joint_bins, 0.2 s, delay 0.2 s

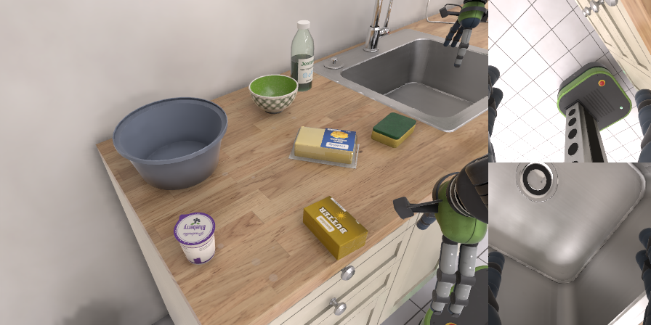R joints 7 26 59 30 -109 46, 589 -223 34, 9 2 -100, 64 -77 4, 126, tips 0 -75 146, 12 74 147, -12 74 147. L joints 83 -6 100 35 -115 62, 179 514 33, 1 2 -100, 71 -70 0, 126, tips 0 75 145, 12 -74 147, -12 -74 147. Torso joints 816. Camera 69 901 500, 66 -40 -64, -56 -83 -7

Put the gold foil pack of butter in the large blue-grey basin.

131 121 141 135 130 129 255 128 128 128 128 128 128 128 128 128 126 126 134 135 136 136 255 128 128 128 128 128 128 128 128 128 128
